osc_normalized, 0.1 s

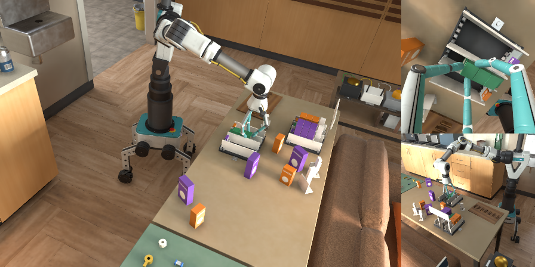R 503 -596 870, -3 2 -100, -94 33 4, 28, tips 0 -16 198, 20 10 199, -20 10 199. Base. Camera 309 -1765 1781, -1 78 -63, 99 8 8

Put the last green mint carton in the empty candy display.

[0.000, 0.000, 0.000, 0.000, 0.000, 0.000, 0.65, 0.000, -0.006, 0.000, 0.000, 0.000, 0.000, -0.006, 0.002, 0.001, 0.000, 0.000, 0.000]
